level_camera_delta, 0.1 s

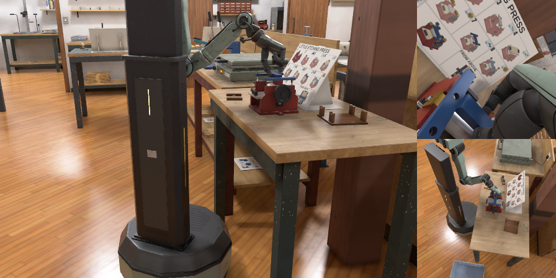R 294 251 1661, 8 94 -34, 98 -2 19, 12, tips 20 33 149, 21 74 150, 8 54 76, -14 52 68. Base. Camera 1300, 0 32 95, 100 0 0

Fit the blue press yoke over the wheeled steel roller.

R500504500500500500488t502520494i503480493m500500500r500500500 B500500500
